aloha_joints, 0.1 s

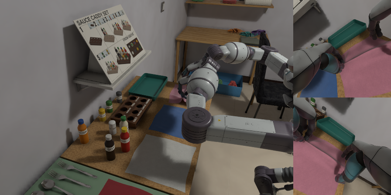R joints 114 77 -68 121 -115 73 -134, 700 -371 59, 1 0 -100, 100 0 1, 75, tips 21 10 154, 30 106 154, 6 105 154. L joints 124 12 -80 106 52 -100 87, 701 -181 56, -1 0 -100, -100 0 1, 0, tips 24 -66 149, 30 -82 153, 7 -54 151. Torso joints 261. Base. Camera 525 982 768, 30 -79 -53, -94 -35 0
[2.162, 0.211, -1.404, 1.846, 0.916, -1.740, 1.524, 0.00, 0.024, -0.066, 0.149, 0.030, -0.082, 0.153, 0.007, -0.054, 0.151, 1.985, 1.336, -1.189, 2.116, -1.999, 1.268, -2.335, 0.63, 0.021, 0.010, 0.154, 0.030, 0.106, 0.154, 0.006, 0.105, 0.154, 0.261, 0.000, 0.000, 0.000]

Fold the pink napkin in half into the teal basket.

[2.162, 0.211, -1.404, 1.846, 0.916, -1.740, 1.524, 0.00, 0.025, -0.079, 0.142, 0.029, -0.072, 0.150, 0.007, -0.052, 0.149, 1.981, 1.337, -1.190, 2.117, -2.003, 1.264, -2.334, 0.63, 0.021, 0.010, 0.153, 0.030, 0.106, 0.154, 0.006, 0.106, 0.154, 0.261, 0.000, 0.000, 0.000]
